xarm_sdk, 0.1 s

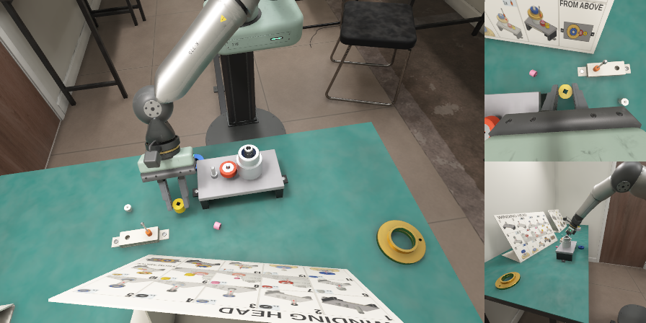R 692 -229 53, 49 1 -87, 1 -100 0, 26. Base. Camera 1053 -98 643, -61 4 -80, 14 99 -6
arm.set_servo_cartesian([691.8, -228.8, 53.0, -180.0, -29.6, 0.8])
arm.set_gripper_position(203)
base.move(0.0, 0.0, 0.0)

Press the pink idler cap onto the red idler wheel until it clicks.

arm.set_servo_cartesian([692.5, -229.2, 29.9, -179.6, -30.1, 6.3])
arm.set_gripper_position(0)
